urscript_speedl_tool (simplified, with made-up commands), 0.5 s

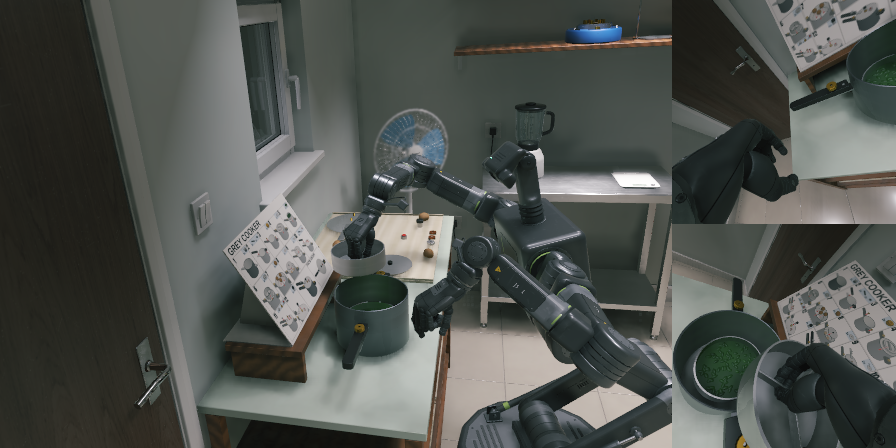R 29 706 1431, 0 100 1, -78 1 -63, 0, tips 15 41 124, 24 54 125, 6 54 125, -10 43 56, -22 41 51. L 168 709 1048, 0 100 0, 99 0 11, 19, tips 15 -23 125, 15 -70 125, 6 -43 75, -10 -40 66, -22 -39 60. Base. Camera 911, -3 38 92, 100 7 0

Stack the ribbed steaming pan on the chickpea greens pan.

right: speedl(in_tool([0.164, 0.078, 0.023, -0.01, 0.00, -0.18]), a=5)
right: rq_move(255)
right: set_thumb([0.000, 0.000, 0.000])
right: set_index([0.000, 0.000, 0.000])
right: set_middle([0.000, 0.000, 0.000])
right: set_ring([0.000, 0.000, 0.000])
right: set_little([0.000, 0.000, 0.000])
left: speedl(in_tool([0.000, 0.000, 0.000, 0.00, 0.00, 0.00]), a=5)
left: rq_move(205)
left: set_thumb([0.000, 0.000, 0.000])
left: set_index([0.000, 0.000, 0.000])
left: set_middle([0.000, 0.000, 0.000])
left: set_ring([0.000, 0.000, 0.000])
left: set_little([0.000, 0.000, 0.000])
set_base([0.000, 0.000, 0.000])
